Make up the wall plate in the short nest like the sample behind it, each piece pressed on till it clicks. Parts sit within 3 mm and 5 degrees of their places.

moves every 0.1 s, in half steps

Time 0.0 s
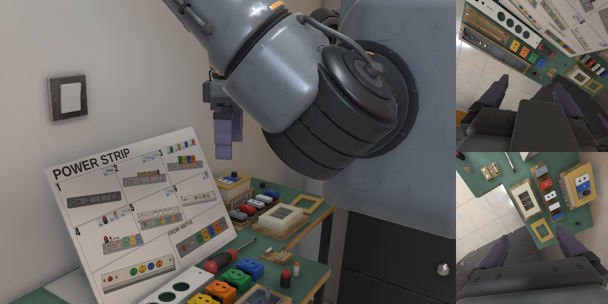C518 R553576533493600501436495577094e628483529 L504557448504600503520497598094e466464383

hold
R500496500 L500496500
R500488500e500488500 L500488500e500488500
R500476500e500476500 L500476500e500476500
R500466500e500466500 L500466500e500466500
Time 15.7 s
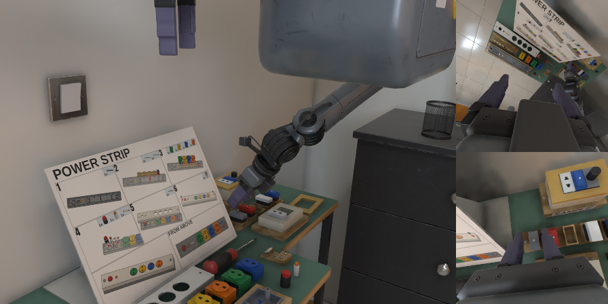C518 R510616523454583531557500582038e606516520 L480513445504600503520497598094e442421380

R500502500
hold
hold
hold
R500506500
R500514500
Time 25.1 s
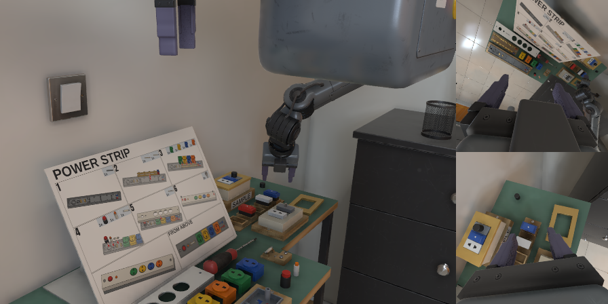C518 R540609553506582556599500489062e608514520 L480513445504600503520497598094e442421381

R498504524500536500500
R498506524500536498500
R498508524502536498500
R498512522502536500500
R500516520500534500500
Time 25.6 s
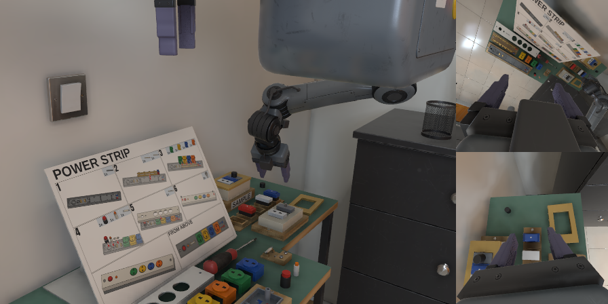C518 R539611559525582551589500455062e597532512 L480513445504600503520497598094e442421381

R499522514500524500500
R499526508500514498500
R500518504
R498508500500502500500
hold
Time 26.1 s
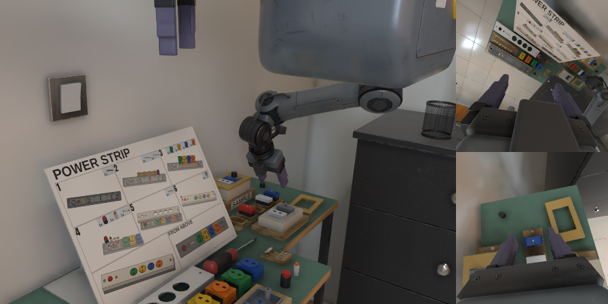C518 R539616562533582547583499444062e591535510 L480513445504600503520497598094e442421380

R500502500
hold
hold
hold
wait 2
R498508500
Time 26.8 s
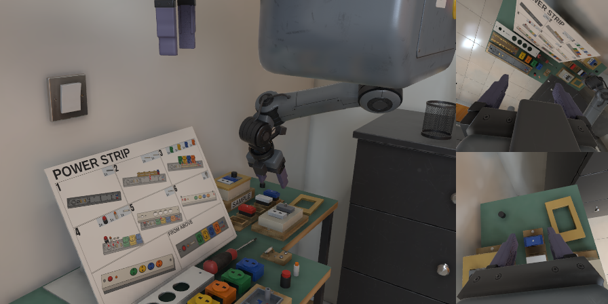C518 R539616562532582547583500444062e591535510 L480513445504600503520497598094e442421380

R498516500
R498524500
R500528500
R498524500
R500518500
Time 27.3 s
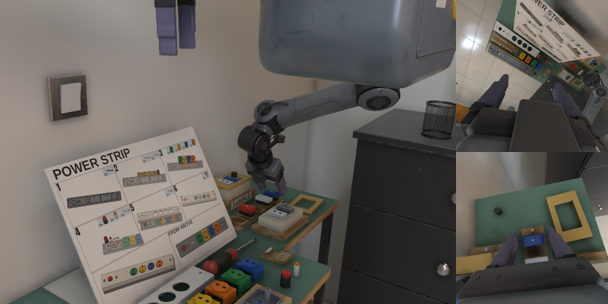C518 R539623562533582547583499444062e589534512 L480513445504600503520497598094e442421380

hold
R500502500
hold
R500500500502500500460
R500500500502500500460
R500500500500500500460
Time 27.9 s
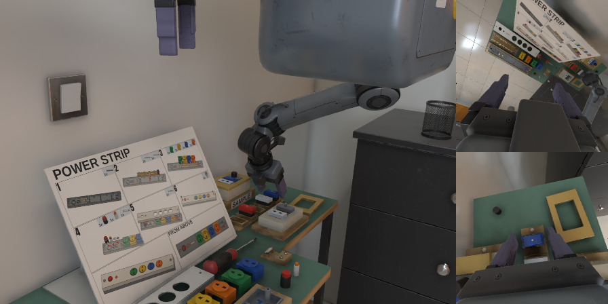C518 R539624562533582548583500444062e589534512 L480513445504600503520497598094e442421380

hold
R500500500500500500460
R500500500500500500460
R500500500500500500490
R500500500500500500490
R500500500500500500490
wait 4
R500488500
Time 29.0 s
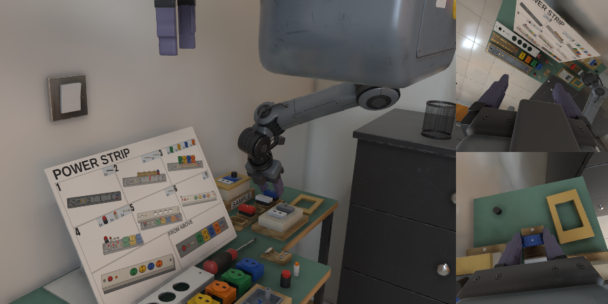C518 R539624562532582548583500444043e589534512 L480513445504600503520497598094e442421380

R500470498
R500450494
R499432486
R499430468500500500500e504562421
R504440448e504580381
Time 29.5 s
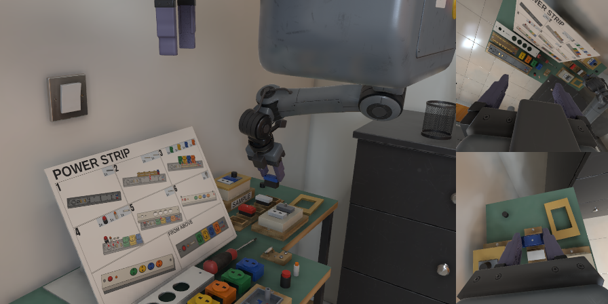C518 R538610560531582548583501444043e591541503 L480513446504600503520497598094e442421380

R514464423e516564378
R517482410e532534403
R512494407e536518425
R508504407
R507516417
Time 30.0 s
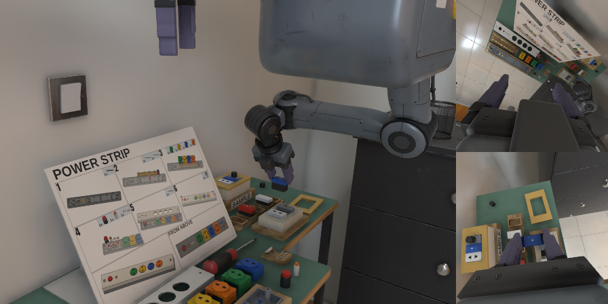C518 R541604534532582548583500444043e599552477 L480513445504600502520497598094e442421381

R507524433
R503530460
R501534482
R500524496
hold
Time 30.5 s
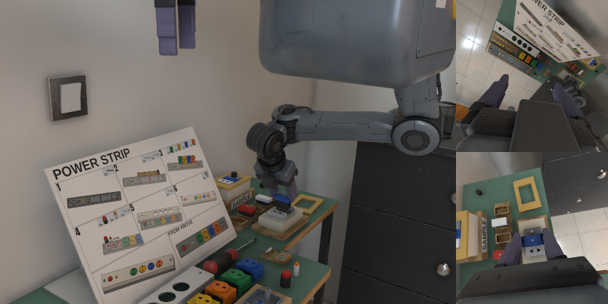C518 R542611524532582548583500444043e602550479 L480513446504600503520497598094e442421380

R500504500
hold
hold
hold
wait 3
R498506500
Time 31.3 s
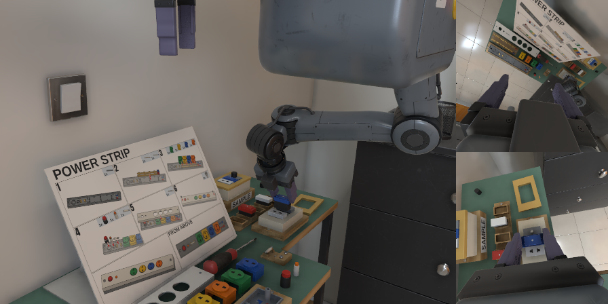C518 R542612524532582548583500444043e602550479 L480513445504600503520497598094e442421380

R498510500
R498512500
R500516500
R500516500
R500514500
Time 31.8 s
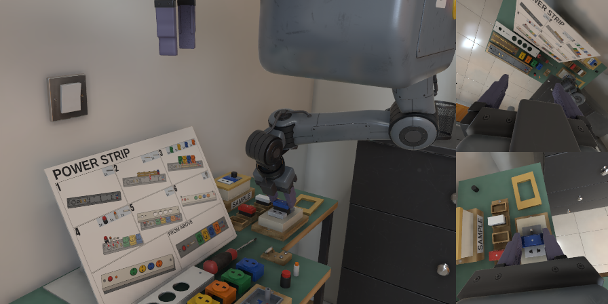C518 R542615524532582548583500444043e602548484 L480513445504600503520497598094e442421380

R500508500
hold
hold
R500508500
R500514500
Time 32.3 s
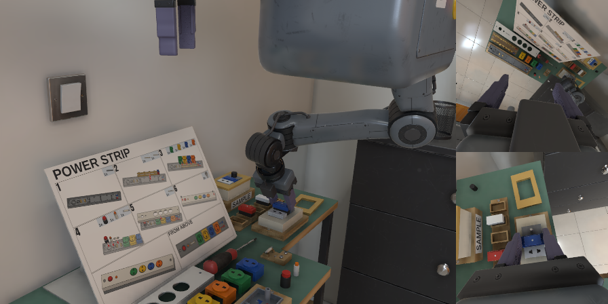C518 R542617524532582548583500444043e601548486 L480513445504600503520497598094e442421380

R500518500
R500520498
R500520498498502500500
R500522498
R500520498
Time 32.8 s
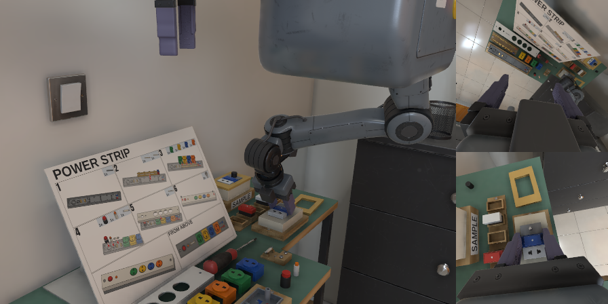C518 R542620524533582547582500443043e600547488 L480513446504600503520497598094e442421381

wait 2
R500512498
R502508498
R502504498
R500502498498500500514
hold
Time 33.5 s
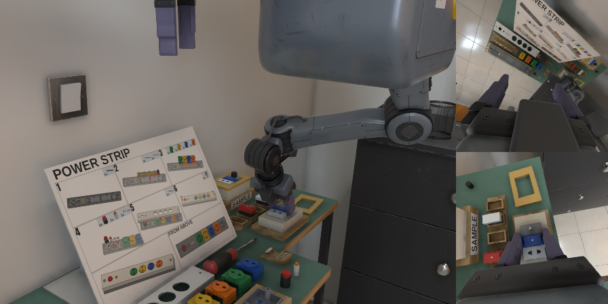C518 R542620524533582547582500443043e600547488 L480513446504600503520497598094e442421380

hold
hold
hold
hold
R500498500
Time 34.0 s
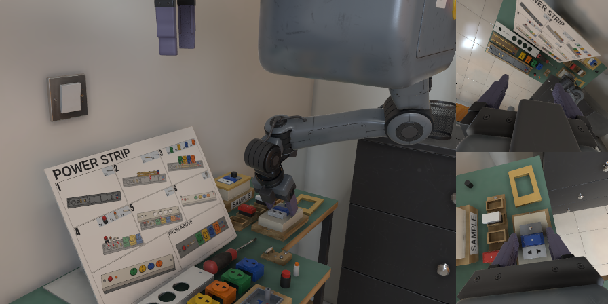C518 R542620524533582547582500443057e600547488 L480513445504600503520497598094e442421380

R500488500
R502474504500500500536
R512460519500498500500
R523456538
R539468559500496500500
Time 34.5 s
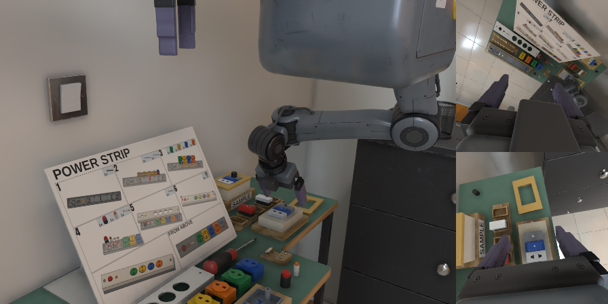C518 R544612528532582547583499444093e603548482 L480513445504600503520497598094e442421380

R548484572500494500500
R551492580502494500500
R549498580500494502500
R548506576
R546514569500496500500
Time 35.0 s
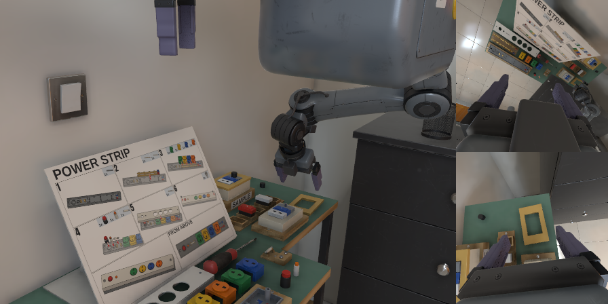C518 R558611550529582549586500448093e614533500 L480513446504600503520497598094e442421380

R532530552500496500500
R523540538
R514540521498498502500
R507534507
R502522502
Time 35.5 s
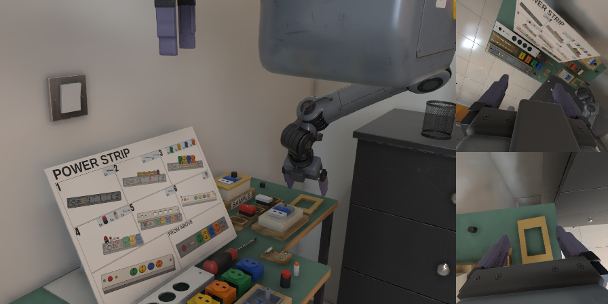C518 R564620559528583549587500450093e614523510 L480513445504600503520497598094e442421380

R500512498
hold
R498502500
hold
R500500500
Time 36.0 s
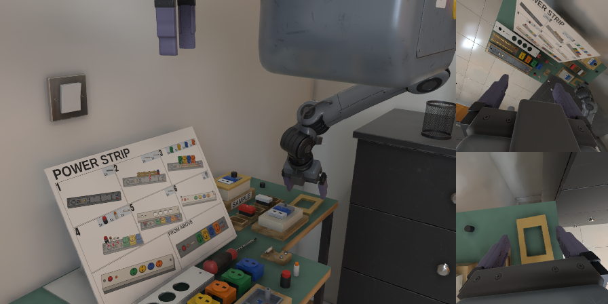C518 R564622559528583549587500450093e614523510 L480513445504600503520497598094e442421380

hold
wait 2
R500508500
R502516500
R502526500
R500532500
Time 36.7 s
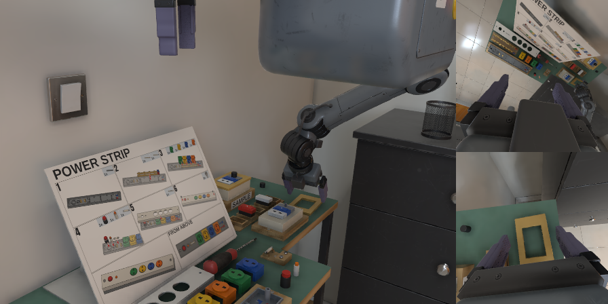C518 R564625559528583549587500450093e613524511 L480513445504600503520497598094e442421380

R498528500
R500518500
R500508500
hold
hold
